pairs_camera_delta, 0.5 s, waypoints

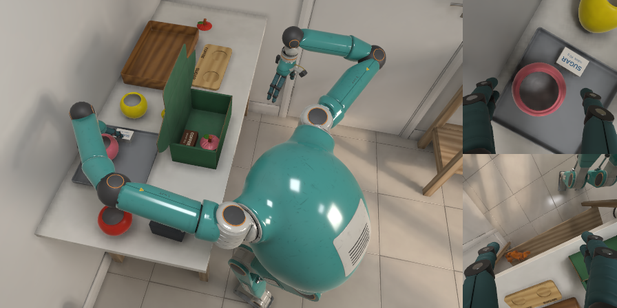R 199 -262 1413, -4 56 83, -61 64 -46, 126, tips 0 -75 146, 12 74 147, -12 74 147. L -485 -54 1334, -12 31 94, 96 -20 18, 126, tips 0 75 146, 12 -74 146, -12 -74 147. Base. Camera 1968, 3 -56 -82

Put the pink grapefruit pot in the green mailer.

R: position x=+0 y=+0 z=+0 | L: position x=-1 y=+31 z=+44 rotation rx=+0.0 ry=+0.0 rz=+0.0 thumb thumb_x=+0 thumb_y=-1 thumb_z=+0 index index_x=+0 index_y=+0 index_z=+0 middle middle_x=+0 middle_y=+0 middle_z=+0 | base forward=+0 left=+0 turn_left=+0.0
